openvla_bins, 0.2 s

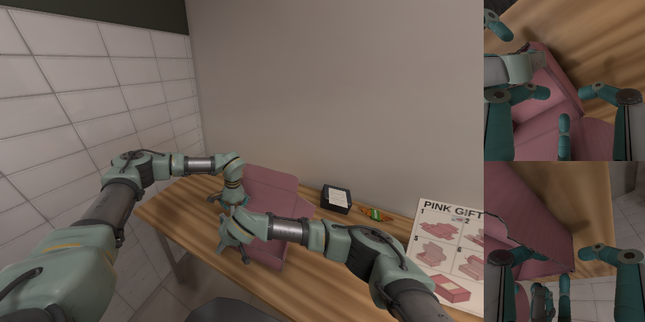R -57 281 610, -26 50 82, -96 -18 -20, 46, tips 0 -31 133, 27 15 132, -27 16 133. L -35 212 671, 0 85 53, -87 -26 42, 48, tips 0 31 133, 27 -16 132, -29 -17 132. Base. Camera 1427, 0 -85 -53

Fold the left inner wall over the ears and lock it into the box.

128 128 128 128 128 128 81 128 128 128 128 128 128 128 128 128 125 133 133 128 128 128 86 128 128 128 128 128 128 128 128 128 128 128 128
